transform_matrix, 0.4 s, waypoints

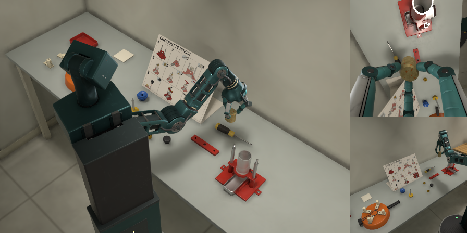R 27 -582 285, 0 0 -100, 50 87 0, 39, tips 0 -27 152, 24 14 152, -25 14 152. Base. Camera -871 231 1537, 58 -35 -73, -52 -85 -1
matrix: -0.868 0.497 0.004 0.027 0.497 0.868 -0.001 -0.582 -0.004 0.001 -1.000 0.285; gripper: 0.039; thumb: 0.000 -0.027 0.152; index: 0.024 0.014 0.152; middle: -0.025 0.014 0.152
base: 0.000 0.000 0.000

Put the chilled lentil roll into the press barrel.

matrix: -0.871 0.492 0.002 0.028 0.492 0.871 -0.002 -0.582 -0.003 -0.001 -1.000 0.285; gripper: 0.024; thumb: 0.000 -0.024 0.151; index: 0.020 0.011 0.150; middle: -0.020 0.012 0.150
base: -0.052 0.000 -0.014
